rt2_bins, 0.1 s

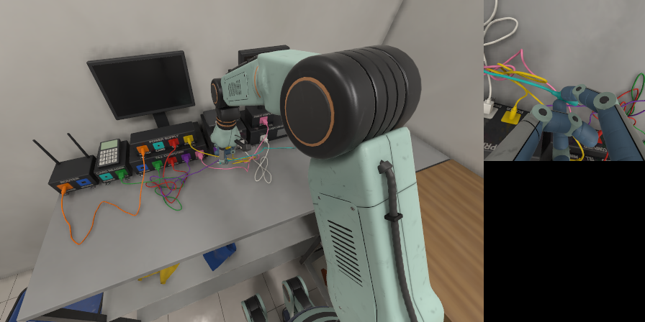R 511 76 115, 0 10 -100, 7 99 10, 16, tips 0 28 102, 10 -2 144, -10 -2 143. Base. Head -21 47. Camera 57 182 603, 64 -24 -73, -35 -94 0

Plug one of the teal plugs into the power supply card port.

0 128 147 128 128 128 128 218 128 128 128 128 128 128 128 128 128 128 128 128 128 128
